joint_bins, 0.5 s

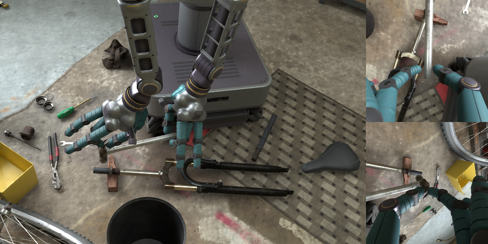R joints 21 97 -12 79 77 -34 -13, 486 -441 250, -6 -44 -89, 13 -89 43, 6, tips 0 -21 232, 37 137 227, 0 13 234, -37 125 232. L joints -19 117 -12 72 145 16 -111, 443 -191 192, 6 -34 -94, -99 -17 0, 32, tips 0 32 232, 37 -164 206, 0 -29 234, -37 -164 207. Torso joints 16. Camera 1372 -420 1402, -62 18 -76, 20 98 7

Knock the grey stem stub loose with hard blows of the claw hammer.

127 126 128 131 127 128 129 0 128 128 128 128 128 128 128 128 128 128 128 128 128 128 128 128 128 128 128 40 128 128 128 128 128 128 128 128 128 128 128 128 128
